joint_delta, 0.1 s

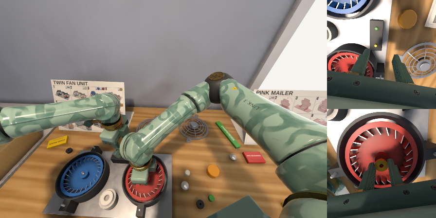R joints 94 13 -112 116 101 -84 63, 322 -16 884, 0 1 -100, 93 -38 0, 27. L joints 95 19 -101 96 116 -94 -17, 459 49 941, 0 0 -100, 85 -53 0, 48. Torso joints 342. Base. Camera 143 -28 1384, 70 -25 -67, -34 -94 0

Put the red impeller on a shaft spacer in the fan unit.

R495499498497494502500490 B500500500
